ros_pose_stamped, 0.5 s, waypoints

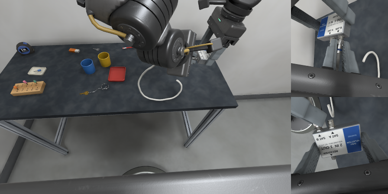R 490 -228 1045, -1 21 -98, 100 0 -1, 74. L 463 -174 1050, 53 -60 -59, -65 16 -74, 10. Camera 121 -5 1342, 57 -3 -82, -6 -100 0
right_pose: {position: {x: 0.4897, y: -0.2276, z: 1.0445}, orientation: {x: -0.705, y: -0.702, z: -0.073, w: 0.077}}
right_gripper: {position: 0.0742}
left_pose: {position: {x: 0.4630, y: -0.1739, z: 1.0497}, orientation: {x: -0.473, y: 0.758, z: -0.444, w: 0.072}}
left_gripper: {position: 0.0104}

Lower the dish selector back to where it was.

right_pose: {position: {x: 0.4904, y: -0.2277, z: 1.0446}, orientation: {x: -0.705, y: -0.701, z: -0.076, w: 0.078}}
right_gripper: {position: 0.0646}
left_pose: {position: {x: 0.4631, y: -0.1747, z: 1.0504}, orientation: {x: -0.364, y: 0.750, z: -0.520, w: 0.185}}
left_gripper: {position: 0.0215}
